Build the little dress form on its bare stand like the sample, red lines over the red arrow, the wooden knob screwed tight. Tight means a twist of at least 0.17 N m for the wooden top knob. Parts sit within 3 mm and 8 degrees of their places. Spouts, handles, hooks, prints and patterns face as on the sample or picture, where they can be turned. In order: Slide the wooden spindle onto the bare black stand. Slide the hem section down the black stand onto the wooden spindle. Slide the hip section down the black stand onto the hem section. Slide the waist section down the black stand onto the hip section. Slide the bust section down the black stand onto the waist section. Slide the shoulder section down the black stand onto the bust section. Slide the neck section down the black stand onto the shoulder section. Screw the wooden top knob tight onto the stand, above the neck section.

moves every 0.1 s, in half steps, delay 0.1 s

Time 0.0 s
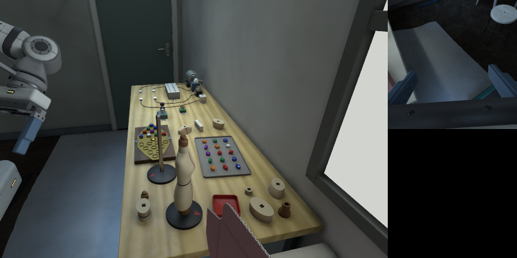C528 R403561342483564425402500522110e327488372

hold
R500494500
R500482500e500482500
R500464500e500464500
R500450500e498454500
R500448500e496456500
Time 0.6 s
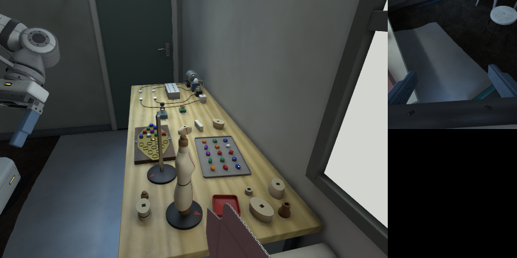C528 R403555342483564425402500522110e327484372

R500452500e498458500
R500458500e500458500
R500460500e500458500
R500466500e504458500
R500482500e506468501
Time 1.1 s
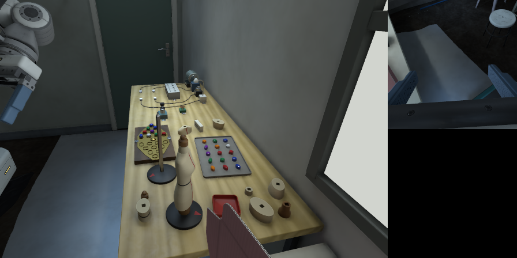C528 R403543342483564425402500522110e327473372

hold
hold
hold
hold
hold
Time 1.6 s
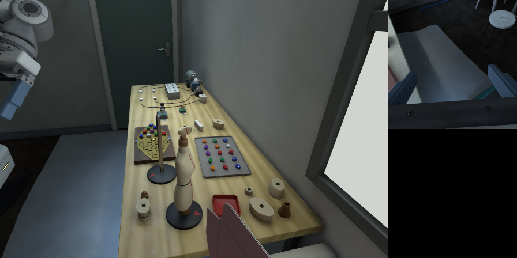C528 R403542342483564425402500522110e328469372

B503500498
B508500493
R502500500 B515500486
B522499477
B529499469
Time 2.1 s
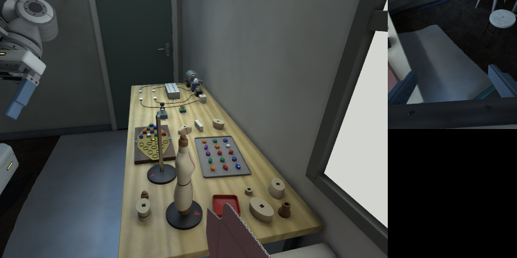C528 R407542342483564425403500523110e331469373

R502500498 B535499462
B540498455
B545498449
R500500500 B549497444
B552496440
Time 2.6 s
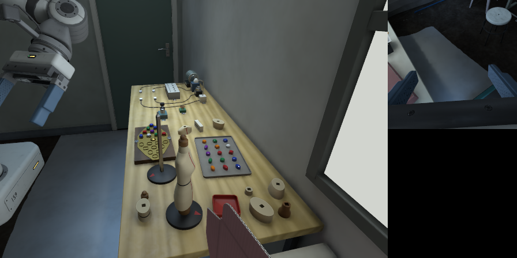C528 R424542337475564427405500532110e349469375

B553496438
R500500498 B553495439
B553494440
B553493443
B551493448
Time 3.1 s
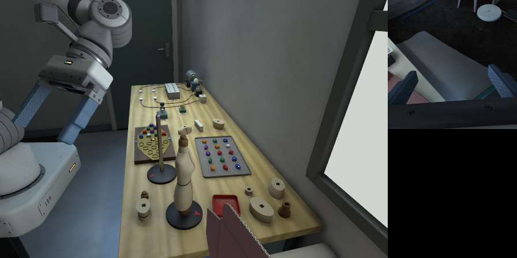C528 R444542324462564433413500549110e377469375

B548493454
B543492462
B538491472
B533491480
B527490487
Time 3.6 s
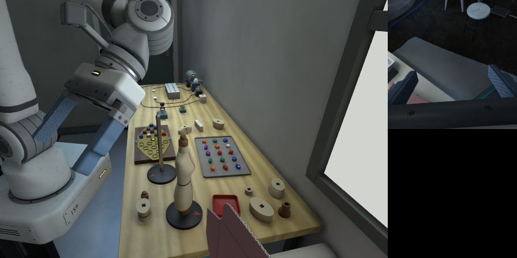C528 R458542310452564440422500563110e401469371

R500500502 B521490492
B515489498
B509489503
hold
hold
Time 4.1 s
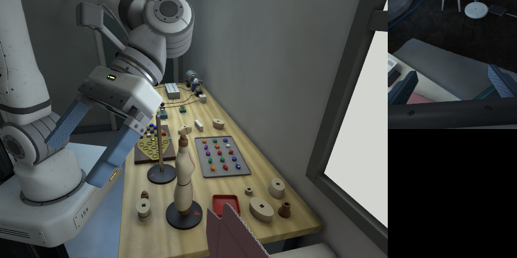C528 R463542306450564441424500565110e410469369

hold
hold
R527508515500496500460 B500500500
R554516527500488500460
R575520533500476500460
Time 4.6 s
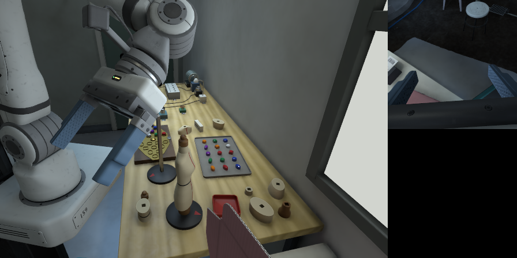C528 R465543308451564440423500564110e411469369

R587524532502466500460
R591528533502462498460
R587528532502462498462
R587528534502462498500
R587532534502460498500
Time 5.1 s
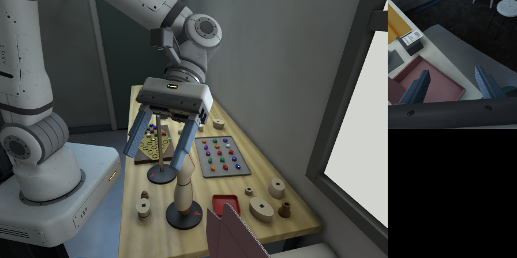C528 R488550317471564429407500537065e421470369

R585534536502460498500
R581534538502460500500
R583538540502462500500
R580540542502462498500
R578540545502460498500
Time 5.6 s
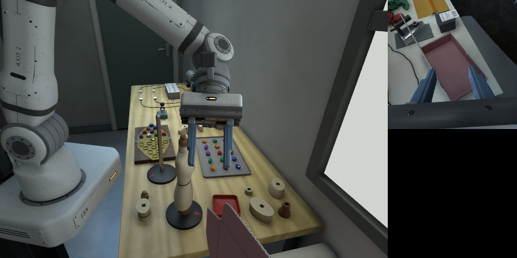C528 R511559327497566425400499503050e430473372

R574542549502460500500
R572544551502460500500
R569548553502460500500
R565548554502460498500
R563550556502462498500
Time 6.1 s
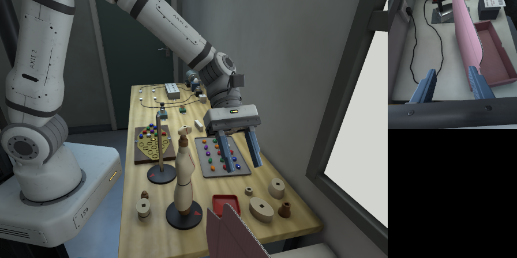C528 R530571341524567429405499468050e440476375

R561552558502462500500
R559552560502460500500
R555554559502460500500
R553556559502460500500
R553558559502462500500
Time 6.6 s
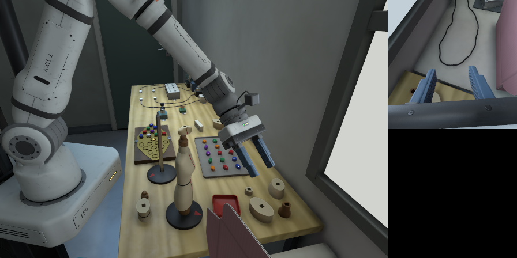C528 R545585356546568443422500437050e449481379

R553558561502462500500
R551560559500460500500
R549562557500460500500
R547566553502460502500
R548568549502462502500
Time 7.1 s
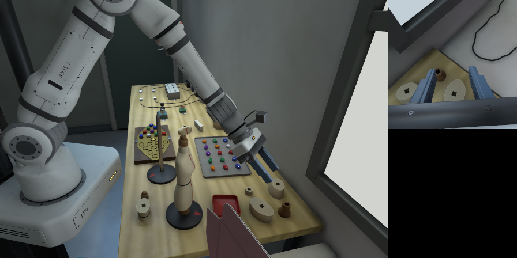C528 R558602372562569463449500414050e461488383

R545568534500472500500
R538560520500482498500
R523536508
R508512501
hold
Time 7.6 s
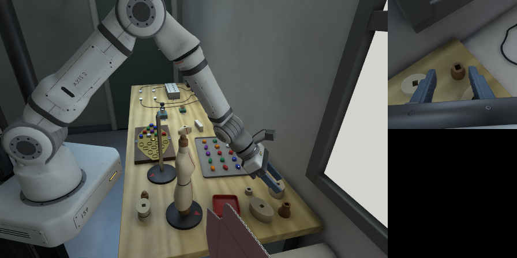C528 R567616379567570475466500406050e473499384

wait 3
R498498500
hold
R500498500
hold
hold
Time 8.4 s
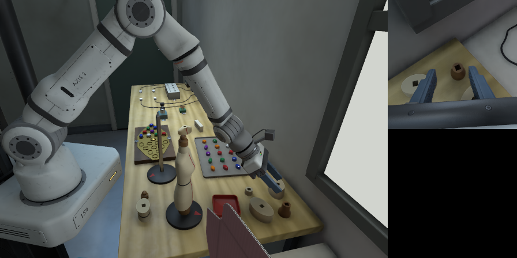C528 R567616378568569475466500406050e473499384

hold
R503508494
R505516488500498502500
R509528485
R513534485
R517540488
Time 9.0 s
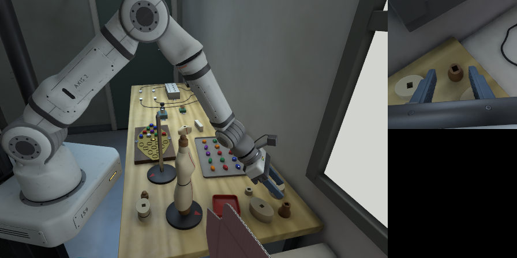C528 R568620376567570476466499406050e475501383

R519544488
R521544490
R521540492502500500487
R519530494
R513522495
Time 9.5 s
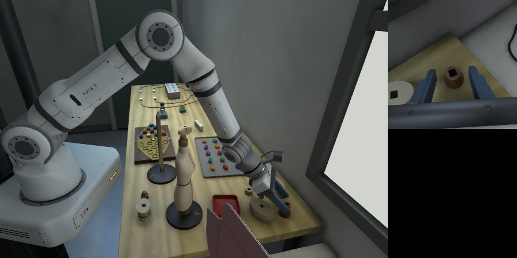C528 R574631373567570476466500406046e483510382

R504512498
R500504500
hold
R500500500500500500480
hold
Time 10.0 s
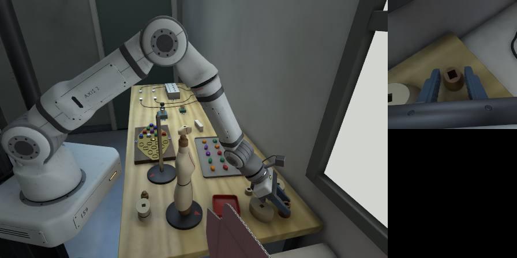C528 R575633373567570476466500406033e485513381

hold
hold
R500498500
R500498500500500500491
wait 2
R496472502
R487442505
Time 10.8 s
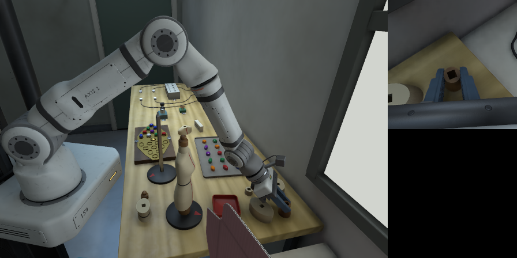C528 R575633373567570476466500406023e485513381

R473418512500506500500
R462412519498514500500
R453414526498520500500
R445418529500524500500
R437420530500526500500
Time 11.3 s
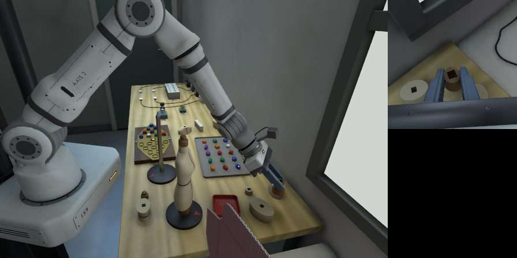C528 R566612378565570469457500410023e473499384

R433422534500528502500
R428426537500528502500
R426428539500528500500
R422432539500528500500
R422434539500528502500
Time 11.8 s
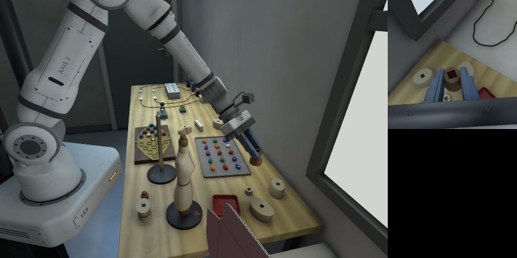C528 R548592387555570454436500423023e455486390

R420436541500528502500
R418438543500528500500
R416440544500528500500
R415444546500528500500
R415448546500528500500
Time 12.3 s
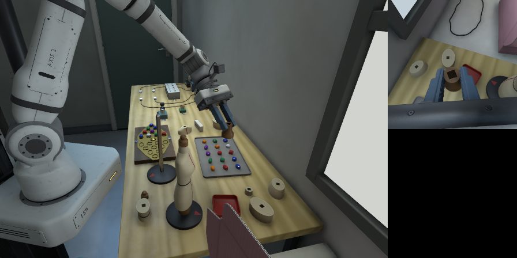C528 R527575398543570442419500441023e439478393

R413450548500528500500
R411454550500528502500
R409458550500528502500
R411468550500528500500
R415478548500524500500
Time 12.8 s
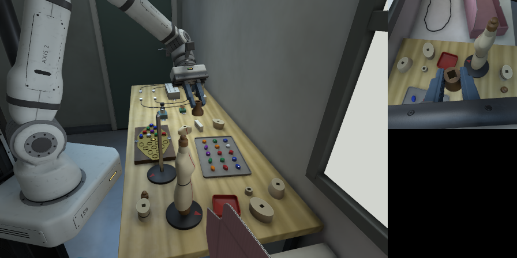C528 R503563411527570434408500462023e428475395

R430490542498516500500
R449500529498510500500
R472504516
hold
hold
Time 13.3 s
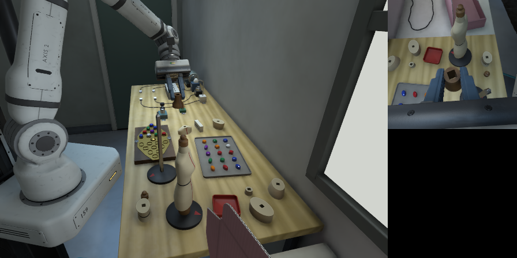C528 R489562419520570431404500472023e424475397

hold
hold
hold
R502500500
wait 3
R472500499
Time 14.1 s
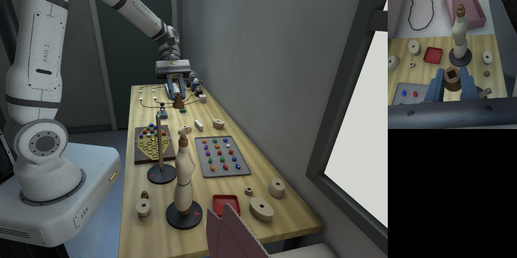C528 R490562419520570431404500472023e425475398

R446500499500502500500
R434498498
R438500498
R452506498
R464508499
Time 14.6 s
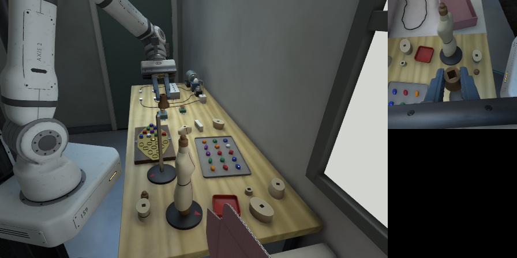C528 R477562418520569431404500472023e419473394

R478510500
R490512501
R496514500
R498516500
R500520500
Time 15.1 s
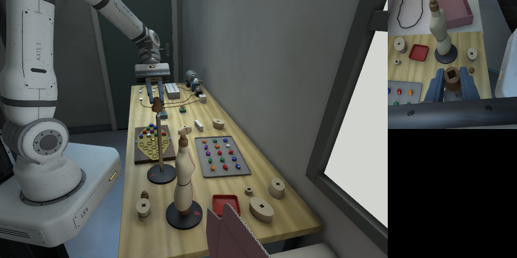C528 R472565418519569431404500473023e417472394

R500524500
R502526500
R500524500
R500530500
R500538500
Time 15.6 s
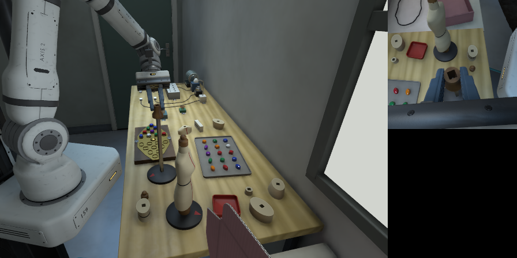C528 R472572418519569431404500473023e419473397

R500554500
R500568500
R500584500
R500594500
R500600502
